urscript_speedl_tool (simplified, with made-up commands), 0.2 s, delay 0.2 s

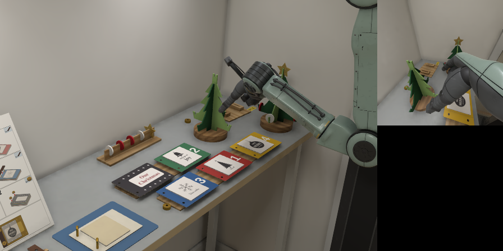R 189 707 1624, -43 79 43, 64 -6 76, 79, tips 20 -10 148, 20 124 149, 8 52 90, -13 48 79. Camera 862, 2 44 90, 100 -5 0

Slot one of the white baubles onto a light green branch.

speedl(in_tool([0.055, -0.195, 0.083, -0.06, -0.23, 0.12]), a=5)
rq_move(133)
set_thumb([0.001, 0.033, 0.001])
set_index([0.000, -0.034, 0.002])
set_middle([0.000, 0.000, 0.000])
set_ring([0.000, 0.000, 0.000])
